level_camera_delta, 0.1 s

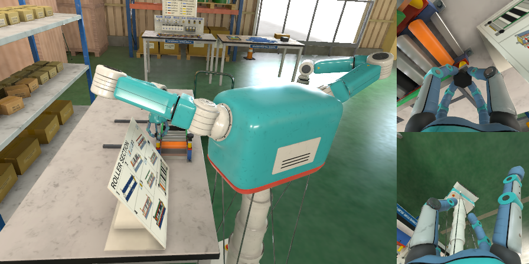R 550 519 1235, -1 100 0, 34 1 -94, 32, tips 0 -23 123, 92 0 112, 0 23 123, -94 0 111. L -152 602 1015, 1 100 0, 27 0 -96, 27, tips 0 20 123, 20 0 123, 0 -21 123, -21 0 122. Base. Camera 1586, 3 49 87, 100 -6 0

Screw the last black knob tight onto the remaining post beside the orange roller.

R500500500500500500501t500500500i504500496m500501500r497500497 L499499500500497500487t500501500i501500500m500499500r499500500 B500500500
